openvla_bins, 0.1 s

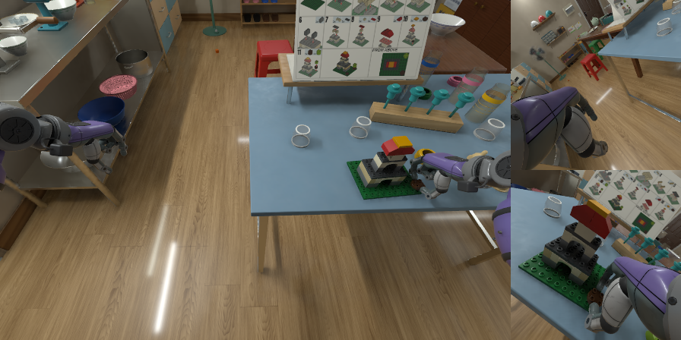R 427 40 600, -3 61 79, -12 -79 60, 15, tips 17 25 107, 17 67 108, 6 45 64, -10 43 56. L -340 -25 553, 0 61 79, -26 76 -59, 27, tips 14 -18 124, 15 -76 125, 7 -43 74, -10 -41 66. Base. Head 0 52. Camera 1279, 0 -62 -79

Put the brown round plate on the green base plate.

128 129 130 128 128 128 1 128 128 128 128 128 128 128 128 128 128 128 128 128 128 128 128 128 128 71 128 128 128 128 128 128 128 128 128 128 128 128 128 128 128 128 128
